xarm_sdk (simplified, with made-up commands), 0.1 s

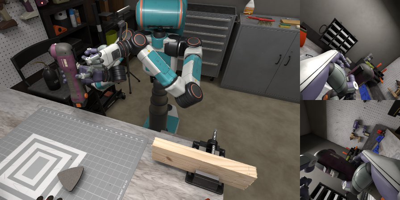R 593 -189 271, 94 4 34, 3 -100 1, 44, tips 14 18 122, 20 79 123, 4 74 123, -13 74 119, -28 93 103. L 563 -138 343, 36 -93 -11, -93 -36 -2, 9, tips 17 -27 104, 18 -67 106, 6 -36 87, -8 -31 78, -18 -32 70. Camera 1033 294 634, -72 -26 -64, -35 94 1
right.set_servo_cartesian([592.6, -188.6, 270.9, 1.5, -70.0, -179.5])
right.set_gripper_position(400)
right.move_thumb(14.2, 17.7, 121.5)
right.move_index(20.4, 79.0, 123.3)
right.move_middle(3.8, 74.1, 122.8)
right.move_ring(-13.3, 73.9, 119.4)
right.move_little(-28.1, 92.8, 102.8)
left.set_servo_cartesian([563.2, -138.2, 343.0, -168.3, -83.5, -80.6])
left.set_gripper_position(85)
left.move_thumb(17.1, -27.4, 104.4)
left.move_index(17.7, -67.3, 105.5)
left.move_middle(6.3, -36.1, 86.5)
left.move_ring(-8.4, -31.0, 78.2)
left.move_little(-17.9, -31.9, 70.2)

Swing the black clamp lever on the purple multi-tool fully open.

right.set_servo_cartesian([592.3, -188.3, 273.8, 1.8, -70.0, -179.8])
right.set_gripper_position(267)
right.move_thumb(19.7, 51.7, 110.5)
right.move_index(20.5, 64.2, 122.1)
right.move_middle(4.1, 58.4, 117.9)
right.move_ring(-13.2, 69.8, 118.7)
right.move_little(-28.0, 92.8, 102.8)
left.set_servo_cartesian([568.8, -154.7, 334.2, -105.2, -88.6, -143.2])
left.set_gripper_position(84)
left.move_thumb(17.5, -28.0, 104.9)
left.move_index(17.5, -67.5, 105.6)
left.move_middle(6.2, -36.2, 86.6)
left.move_ring(-8.4, -30.9, 77.1)
left.move_little(-17.6, -32.1, 70.7)
